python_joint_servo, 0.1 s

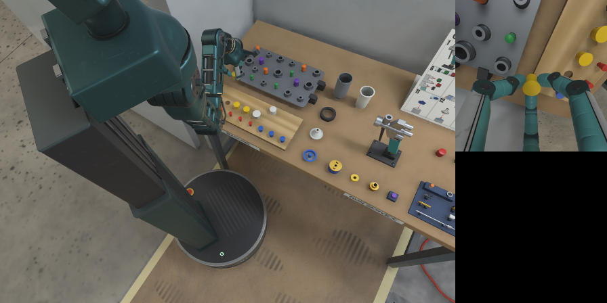R joints -52 11 114 -20 -90 -153, 350 287 84, -1 0 -100, -94 -33 1, 20, tips 0 -18 153, 16 9 153, -16 9 152. Torso joints 680. Base. Camera 44 -425 981, 11 43 -90, 86 -49 -13
arm.servo_j([-0.913, 0.192, 1.994, -0.357, -1.578, -2.679])
arm.gripper.move(0.020)
arm.move_thumb(0.000, -0.018, 0.153)
arm.move_index(0.016, 0.009, 0.153)
arm.move_middle(-0.016, 0.009, 0.152)
torso.move(0.680)
base.move(0.000, 0.000, 0.000)

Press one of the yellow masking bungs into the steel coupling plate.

arm.servo_j([-0.879, 0.323, 1.799, -0.365, -1.516, -2.650])
arm.gripper.move(0.005)
arm.move_thumb(0.000, -0.008, 0.149)
arm.move_index(0.005, 0.002, 0.147)
arm.move_middle(-0.007, 0.004, 0.148)
